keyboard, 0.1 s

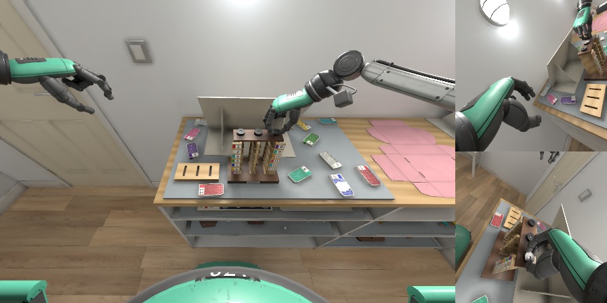R 159 313 376, -1 100 1, -96 -2 27, 16, tips 10 32 123, 25 62 124, 5 64 125, -10 42 56, -22 42 51. L -341 205 366, 22 94 26, -61 34 -71, 42, tips 15 -18 125, 24 -76 126, 6 -76 125, -10 -40 66, -21 -39 60. Base. Head 0 45. Camera 541, 0 74 68, 100 0 0

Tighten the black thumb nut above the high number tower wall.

R> x15
